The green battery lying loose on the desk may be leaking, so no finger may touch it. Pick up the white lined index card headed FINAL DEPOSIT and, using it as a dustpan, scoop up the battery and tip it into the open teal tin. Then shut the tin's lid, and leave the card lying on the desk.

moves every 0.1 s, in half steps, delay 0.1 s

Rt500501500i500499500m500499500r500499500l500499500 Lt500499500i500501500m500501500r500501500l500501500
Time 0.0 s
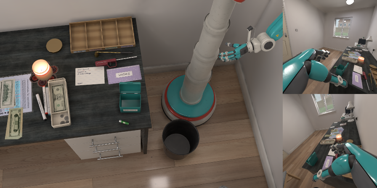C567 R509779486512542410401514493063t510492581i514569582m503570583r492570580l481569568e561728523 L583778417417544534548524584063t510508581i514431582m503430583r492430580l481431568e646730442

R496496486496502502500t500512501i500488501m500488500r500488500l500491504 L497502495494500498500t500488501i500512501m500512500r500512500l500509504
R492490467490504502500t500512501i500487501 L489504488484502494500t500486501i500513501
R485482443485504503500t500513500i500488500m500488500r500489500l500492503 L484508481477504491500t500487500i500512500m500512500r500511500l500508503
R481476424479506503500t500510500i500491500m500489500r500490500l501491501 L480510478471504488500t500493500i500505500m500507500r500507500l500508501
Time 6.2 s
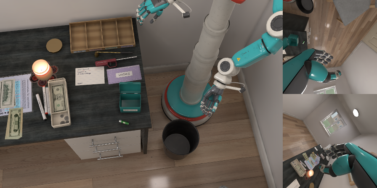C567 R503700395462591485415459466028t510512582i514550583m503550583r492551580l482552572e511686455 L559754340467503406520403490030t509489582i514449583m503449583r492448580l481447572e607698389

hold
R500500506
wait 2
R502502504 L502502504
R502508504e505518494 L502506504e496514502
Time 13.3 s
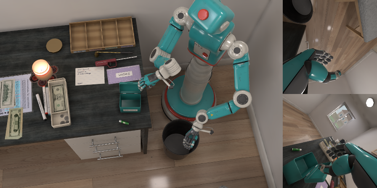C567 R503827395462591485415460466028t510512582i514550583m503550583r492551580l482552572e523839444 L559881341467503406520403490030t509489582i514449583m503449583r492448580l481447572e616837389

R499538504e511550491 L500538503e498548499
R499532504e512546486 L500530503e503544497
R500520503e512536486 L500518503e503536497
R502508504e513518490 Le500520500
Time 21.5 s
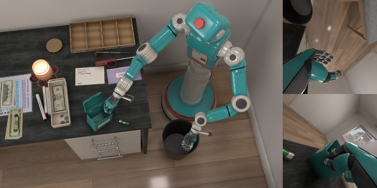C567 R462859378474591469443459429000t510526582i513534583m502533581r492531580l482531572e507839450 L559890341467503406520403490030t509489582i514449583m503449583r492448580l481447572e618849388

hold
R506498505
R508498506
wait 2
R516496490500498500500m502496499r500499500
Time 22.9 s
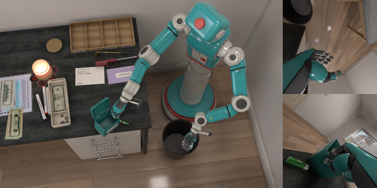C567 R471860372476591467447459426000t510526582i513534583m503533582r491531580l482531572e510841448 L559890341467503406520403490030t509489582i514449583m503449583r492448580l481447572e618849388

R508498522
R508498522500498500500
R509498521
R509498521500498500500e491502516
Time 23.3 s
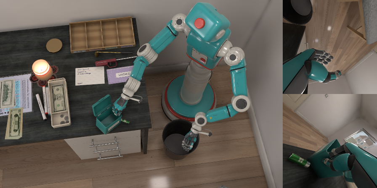C567 R473860376477591466448459425000t510526582i513534583m503533582r491531580l482531572e508844452 L559890341467503406520403490030t509489582i514449583m503449583r492448580l481447572e618849388

R509498521500496500500
R507498519
R507498519
R507498519499498502500
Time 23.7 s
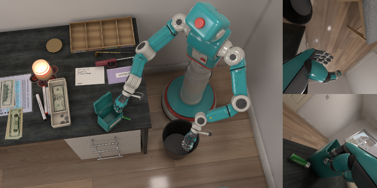C567 R474859380478591466449459424000t510526582i513534583m503533582r491531580l482531572e506846457 L559890341467503406520403490030t509489582i514449583m503449583r492448580l481447572e617849388

R507498519
R507498519500498500500
R509498518500498500500
R506498518500498500500
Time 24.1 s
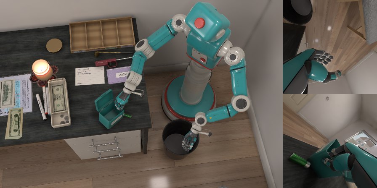C567 R475859384478591466451459423000t510526582i513534583m503533582r491531580l482531572e505848461 L559890341467503406520403490030t509489582i514449583m503449583r492448580l481447572e617849388

R506498515500498500500
R504498511
R503498505
hold
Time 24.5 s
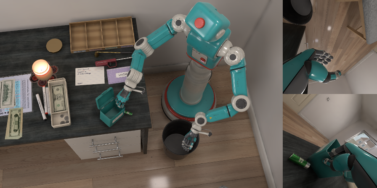C567 R476859386478591465451459423000t510526582i513534583m503533582r491531580l482531572e504848464 L559890341467503406520403490030t509489582i514449583m503449583r492448580l481447572e617849388

hold
hold
hold
R500498500
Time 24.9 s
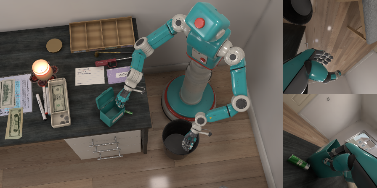C567 R476859386478591465451459423000t510526582i513534583m503533582r491531580l482531572e504848464 L559890341467503406520403490030t509489582i514449583m503449583r492448580l481447572e617849388

hold
hold
hold
R504498508
R507498514t500525486i498481490m500497498l502499499
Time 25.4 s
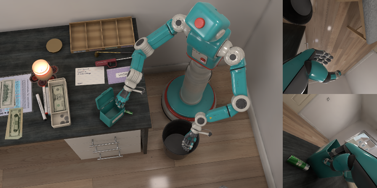C567 R476859386478591465451459423000t510526582i513534583m503533582r491531580l482531572e504848463 L559890341467503406520403490030t509489582i514449583m503449583r492448580l481447572e617849388

R507498516
R508498512
R511498499504498498500i498483491l501500500
R516498485508496496500
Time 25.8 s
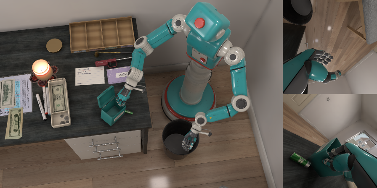C567 R477859388478591465452459423000t509525582i514533583m503533581r491531580l482531571e504849466 L559890341467503406520403490030t509489582i514449583m503449583r492448580l481447572e617849388

R519498477510496495500
R521498478510498495500
R520498480510498498500
R520498483510496498500
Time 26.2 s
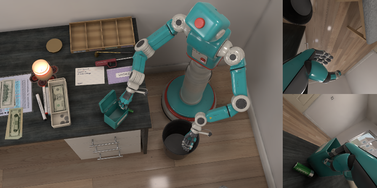C567 R481860384483594471452466419000t509525582i514533583m503533581r491532581l482532572e505847460 L559890341467503406520403490030t509489582i514449583m503449583r492448580l481447572e617849388

R517498486508496496500
R515498489505496497500
R510498495504498498500
Rt502525486r501497499l500499499
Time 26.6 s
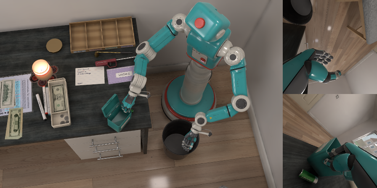C567 R484860380485596476453472416000t509525582i514533583m503533581r491532581l482532572e506845455 L559890341467503406520403490030t509489582i514449583m503449583r492448580l481447572e617849388

hold
hold
hold
hold
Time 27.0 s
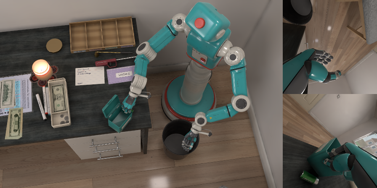C567 R485860380486596478454474415000t509525582i514533583m503533581r491532581l482532571e507845454 L559890341467503406520403490030t509489582i514449583m503449583r492448580l481447572e617849388

R500500503
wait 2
Rt501520490i499487493m500498499
Rt500507498i500495499m500499500r500499500
Rt500499500i500501500m500501500r500501500l500501500
Rt500497500i500503500m500503500r500504500l499503500
Rt500495500i500505500m500505500r500505500l499504500
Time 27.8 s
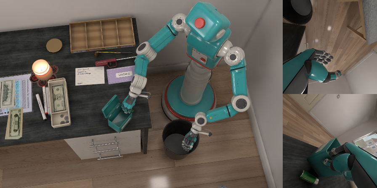C567 R484860380486596478454474415000t510524582i514534583m503534582r491532581l482532571e507845454 L559890341467503406520403490030t509489582i514449583m503449583r492448580l481447572e617849388

Rt500490500i500515500m500511501r500514499l500511501
Rt500492500i500511500r500512500l500512501
Rt500496500i500507500r501509499
Rr501503500l501505500
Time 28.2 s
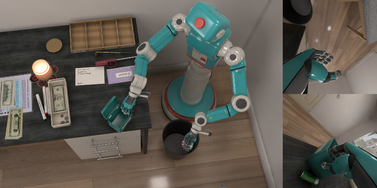C567 R484860380486596478454473415019t510516582i514546583m503543583r491544581l481542572e507845454 L559890341467503406520403490030t509489582i514449583m503449583r492448580l481447572e617849388

Ri500499500
hold
Rl500501500
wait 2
R503478505t500489500i500511500m499512500r500511500l500510500
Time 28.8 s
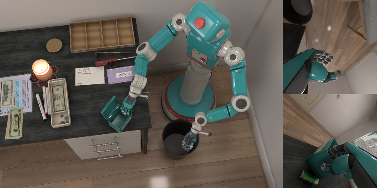C567 R484860380486596478454473415020t510515582i514546583m503546583r492547581l482548572e507845454 L559890341467503406520403490030t509489582i514449583m503449583r492448580l481447572e617849388

R504456508t500478499i500522499m499522500r500519501l500518497
R504442514498502499500t500479499m500522500r500518500l499516496
R505438522497506497500i500512499r500512499l500509496
R508438541495510493500i500505499r500507499l500505497
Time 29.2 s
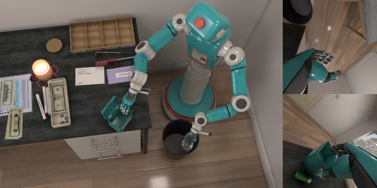C567 R485850381486596477452473416061t510495582i514566583m503567583r492565581l481564570e505842454 L559890341467503406520403490030t509489582i514449583m503449583r492448580l481447572e617849388

R508440562493516489500
R501442577490520487500
R491446584490522484500
R473454585490522484500e476488553
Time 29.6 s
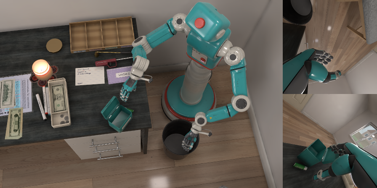C567 R486838395491596473440473425063t510493581i514569582m503570583r492570581l482566569e501840460 L559890341467503406520403490030t509489582i514449583m503449583r492448580l481447572e617849388

R454464582490522484500
R441470581490520484500
R437474580490520487500
R437474578490520487500
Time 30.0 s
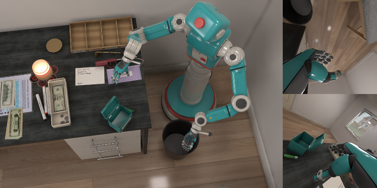C567 R475830412497594467426476437063t510493581i514569582m503570583r492570581l482566569e497838473 L559890341467503406520403490030t509489582i514449583m503449583r492448580l481447572e617849388

R437474578490520487500
R435476576490520487500
R437476578492520488500
R437476578492520488500
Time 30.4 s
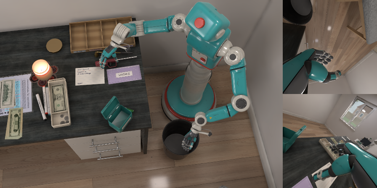C567 R463826426501592461417479449063t510493581i514569582m503570583r492570581l482566569e495835483 L559890341467503406520402490030t509489582i514449583m503449583r492448580l481447572e617849388

R438476576490520487500
R439476575490520487500
R442478572492520488500
R451480561493516489500
